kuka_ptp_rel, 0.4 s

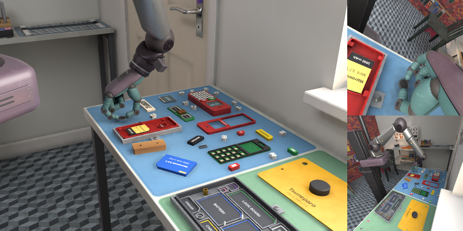R joints 20 66 18 85 2 62 -151, 453 0 5, 0 0 -100, -79 62 0, 9, tips 18 30 107, 18 63 108, 6 45 63, -10 43 56, -22 41 51. Torso joints 746. Base. Camera -260 -647 450, 76 51 -41, 56 -83 0

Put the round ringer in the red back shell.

PTP_REL {A1 3.48, A2 -4.40, A3 -0.23, A4 -0.81, A5 0.82, A6 5.24, A7 -0.39}
GRIP(0.0)
